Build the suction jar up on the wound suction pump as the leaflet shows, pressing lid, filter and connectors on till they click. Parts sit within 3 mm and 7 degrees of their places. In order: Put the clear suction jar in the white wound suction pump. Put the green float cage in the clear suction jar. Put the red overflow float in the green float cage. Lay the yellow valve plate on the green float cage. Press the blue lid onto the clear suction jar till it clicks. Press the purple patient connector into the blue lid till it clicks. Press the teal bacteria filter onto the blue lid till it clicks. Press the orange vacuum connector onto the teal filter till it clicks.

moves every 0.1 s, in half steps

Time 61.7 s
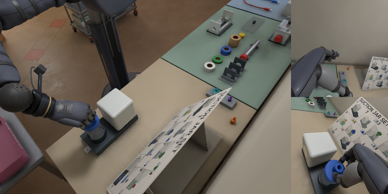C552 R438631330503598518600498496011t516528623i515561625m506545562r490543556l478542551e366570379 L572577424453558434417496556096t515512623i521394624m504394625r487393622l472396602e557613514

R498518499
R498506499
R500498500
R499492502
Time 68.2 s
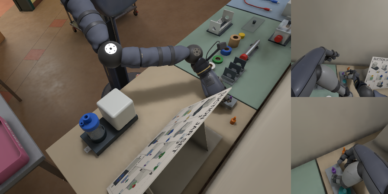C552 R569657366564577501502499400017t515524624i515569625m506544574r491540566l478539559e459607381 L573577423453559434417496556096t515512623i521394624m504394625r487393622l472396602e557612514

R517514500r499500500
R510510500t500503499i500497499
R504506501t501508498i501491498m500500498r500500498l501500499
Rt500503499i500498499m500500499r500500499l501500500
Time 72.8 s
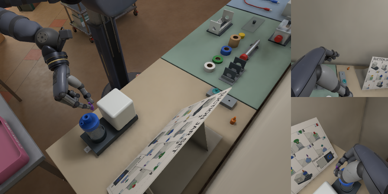C552 R441614332561577481471500404000t515537624i516556625m507545562r490543556l478542550e350555399 L572577423453559434417496556096t515512623i521394624m504394625r487393622l472396602e557613514

R411510476500506500500
R437516482
R464514489500502500500
R485508494
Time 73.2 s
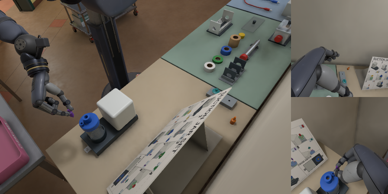C552 R427616328561577480469500405000t515537624i516556625m507545562r490543556l478542550e346551407 L572577423453559434417496556096t515512623i521394624m504394625r487393622l472396602e557612514

R496502499
hold
hold
R510500497
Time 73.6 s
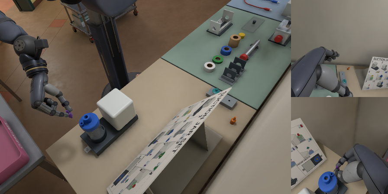C552 R426616328560577480468500405000t515537624i516556625m507545562r490543556l478542550e346550407 L573577423453559434417496556096t515512623i521394624m504394625r487393622l472396602e557613514

R519502494
R529506491
R530508489500502500500
R520516492
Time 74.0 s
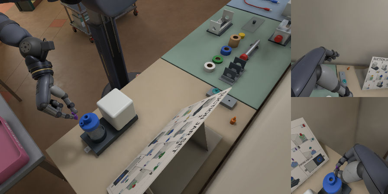C552 R431618326560577479468500405000t515538624i516556625m507545562r490543556l478542550e348553402 L573577423453559434417496556096t515512623i521394624m504394625r487393622l472396602e557613514

R510524497
R502524501
R499520502
R500516500
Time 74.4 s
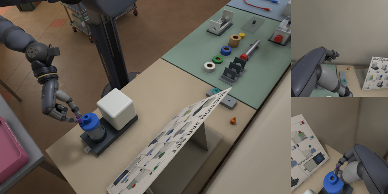C552 R432622326560577479468500405000t515537624i516556625m507545562r490543556l478542550e349556400 L572577423453559434417496556096t515512623i521394624m504394625r487393622l472396602e557612514

R502512501
R500508500
R500504500502500501500
hold
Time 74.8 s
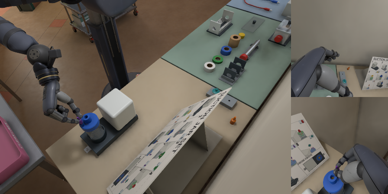C552 R433623326560577479468500405000t516537624i516556625m507545562r490543556l478542550e349556399 L573577423453559434417496556096t515512623i521394624m504394625r487393622l472396602e557612514

hold
R499510502t501510497i501491497
R499516502t501511497i501490497
R500522500i502490497
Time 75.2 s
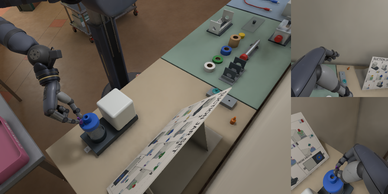C552 R433624326560577479468500405000t516538624i516556625m507545562r490543556l478542550e349557399 L573577423453559434417496556096t515512623i521394624m504394625r487393622l472396602e557612514

R498528499
R498534499
R500536500
R503540500t498507498i500494498m500500501r500500501l501500501
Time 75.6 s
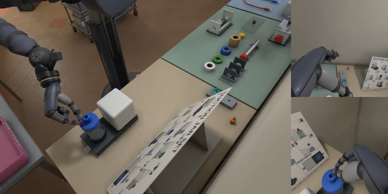C552 R432626326561576478468498405000t519538624i517556625m507545562r490543556l478542550e349558398 L572576424453558434417496556096t515512623i521394624m504394625r487393622l472396602e557612514

R503546500m500499503r500500502l501499502
R504546498
R504544498m500499503r500499502l500499502
R506532495
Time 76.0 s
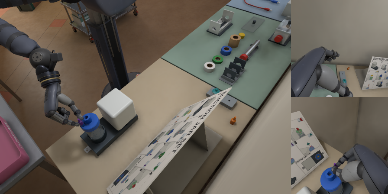C552 R431628326561576478468498405000t526541623i516560626m507544565r490542558l478541553e349558398 L572576424453558434417496556096t515512623i521394624m504394625r487393622l472396602e557613514

R509518494
R508506496
R507494497
R504488498
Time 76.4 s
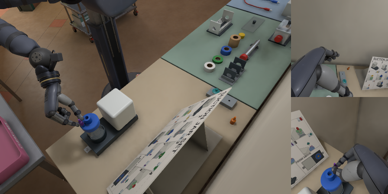C552 R432627326560577479468500405000t523540624i515559626m507544566r490541559l478541553e349558398 L572577423453559434417496556096t515512623i521394624m504394625r487393622l472396602e557613514

R503486500
Rt497506498l501500501
R499494502t501506498i501493498l501500500
Rt499501499i500498499
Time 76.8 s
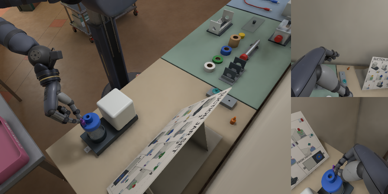C552 R433625326560577480468500405000t517542623i517553625m507544566r490541559l479541554e349557399 L573577423453559434417496556096t515512623i521394624m504394625r487393622l472396602e557612514

hold
Rt498500501i500499501m499500508r500499507l500498506
R499500502500504500500i500499501
R498500503500510500500i500497500m500500506l500499505
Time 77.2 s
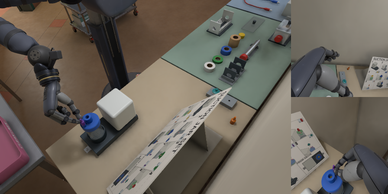C552 R432625326560577479467500406000t515540624i516554626m506543573r490540564l478539558e349557399 L572577423453559434417496556096t515512623i521394624m504394625r487393622l472396602e557612514

R498500506500516500500t500501500
R498500506500518500500t500505498i501493498m500500499r500500499l501501499
R499500504500512500500t501510496i502489496m500500497r500500497l501500497
Rt500508497i501491497l501501497
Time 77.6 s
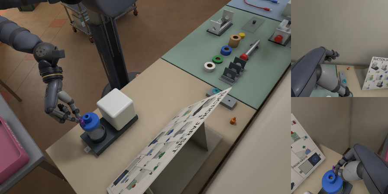C552 R432624327557577473457500410000t516541624i517552625m506544573r490540565l479539558e350558398 L573577423453559434417496556096t515512623i521394624m504394625r487393622l472396602e557612514

R500502500t500503499i501496499m500500497r500500497l501500497
Rt500503499m500500497r500500497l500500498
R500500500i501496499m500500497l500501498
Rt500503499r500501498
Rr500501499
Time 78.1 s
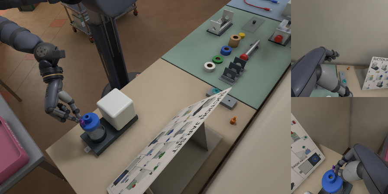C552 R432625327557577473457500410000t515540624i517552626m506544568r490541560l479540554e350558398 L572577423453559434417496556096t515512623i521394624m504394625r487393622l472396602e557612514

Rt500499499i500500499m500500501r500500501l500500501
Rt500493500i499508500m500500504r500499504
Rt500489500i498514500m500500506r500499505l500500502
Rr500500504l500500502
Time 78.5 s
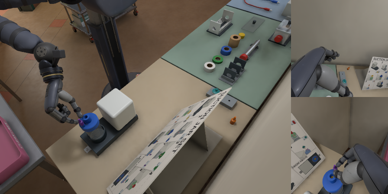C552 R432625327557577473457500410005t515532624i516561626m506544573r490540564l478540556e350558398 L572577423453559434417496556096t515512623i521394624m504394625r487393622l472396602e557612514

Rr500500502
Rr500500501l500500502
hold
hold
R504500498500498500500l500499501
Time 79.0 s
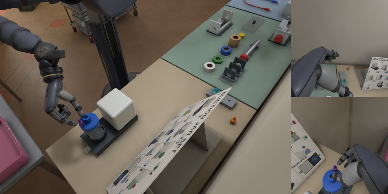C552 R432625327557577473457500410011t515529624i515565626m506544574r490540566l478540558e350558398 L572577423453559434417496556096t515512623i521394624m504394625r487393622l472396602e557612514

R506500495498496499500
R509500491500494497500
R507500493l501500501
R504500495500498500500
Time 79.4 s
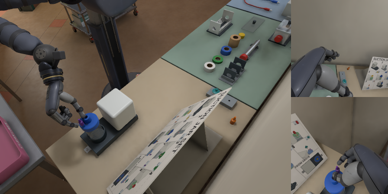C552 R434625325559577474460500408011t515529624i515565626m506544574r490540566l479539559e350559397 L572577423453559434417496556096t515512623i521394624m504394625r487393622l472396602e557612514

R501500498
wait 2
Rt500504500i500495500
hold
Ri501494500
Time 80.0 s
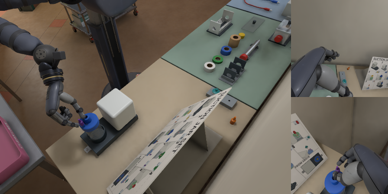C552 R434625325559577474460500408006t515531624i515562626m506544574r490540566l479540560e350559397 L572577423453559434417496556096t515512623i521394624m504394625r487393622l472396602e557612514

Rt500503500i501494500
Rt500503500i501494500
Ri501494500
Rt500503500i501493499
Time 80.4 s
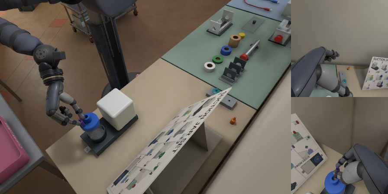C552 R434625325559577474460500408000t515535624i516556626m506544574r490540566l479540560e350559397 L572577423453559434417496556096t515512623i521394624m504394625r487393622l472396602e557612514

Rt500503500i500498499
Rt500502500i500496499
Rt500506498i501492497m500500498r500500499l500500499
Rt501510496i502487495m500500497r500500497l500500497
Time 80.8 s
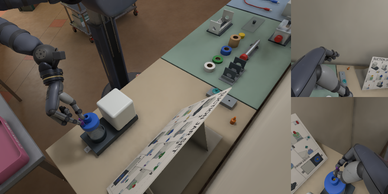C552 R434625325559577474460500408000t515535624i516553626m506544573r490540565l479540559e350559397 L572577423453559434417496556096t515512623i521394624m504394625r487393622l472396602e557612514

Rt501511496i502487495m500500497
R499500502500502500500t501512496m500500497r500500497l501500497
R500498503500504500500m500500497r500500497l501501498
R499496504500512500500m500500497l501501498
